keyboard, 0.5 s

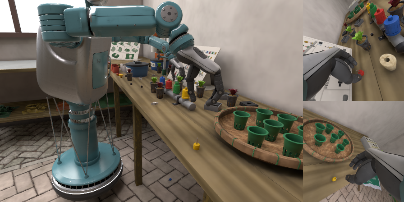R 137 159 458, 0 100 0, 86 0 -51, 28, tips 15 25 124, 24 68 125, 6 68 125. L 172 270 1169, 0 100 0, -70 0 72, 32, tips 15 -24 124, 23 -70 125, 7 -70 125. Base. Camera 1078, 0 34 94, 100 -1 0

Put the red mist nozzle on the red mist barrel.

L> f26 x1
